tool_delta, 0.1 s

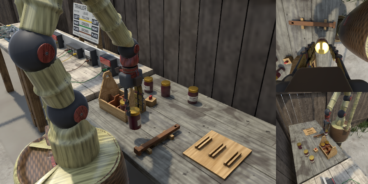R -46 594 920, 2 100 -2, -70 0 -71, 53. Camera 767, -2 49 87, 100 5 0

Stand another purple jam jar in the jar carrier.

R437489490500498500491
